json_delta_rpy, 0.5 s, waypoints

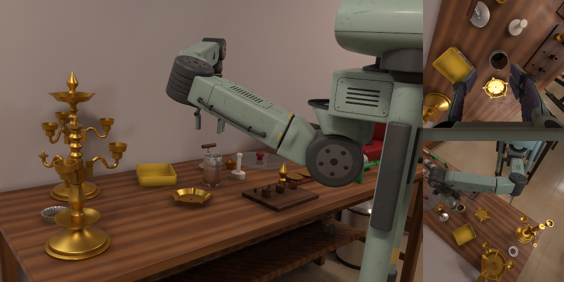R 699 -283 198, -1 0 -100, -98 -20 1, 66. Base. Camera 42 813 467, 49 -84 -24, -85 -52 6

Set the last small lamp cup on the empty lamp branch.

{"arm": {"position": {"x": 8.2, "y": -142.1, "z": -35.0}, "rotation": {"roll": -0.2, "pitch": -0.3, "yaw": -31.8}}, "base": {"forward": -0.1, "left": 0.0, "turn_left": 0.0}}
